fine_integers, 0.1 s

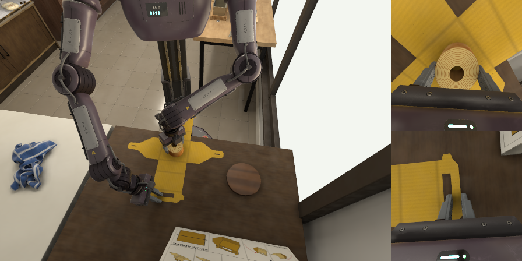R 543 -127 15, 13 49 -86, 97 -25 0, 17. L 317 -45 38, 0 0 -100, -50 86 0, 77. Base. Camera 803 -3 833, -57 7 -82, 13 99 -1
54327,-12706,1539,-21858,-16864,-5879,1672,31691,-4465,3820,-8209,30324,-30,7673,0,0,0

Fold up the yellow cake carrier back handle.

54224,-12666,1393,-21851,-16855,-5865,883,31782,-4487,3458,-8211,30330,-46,7400,-1,1,-1
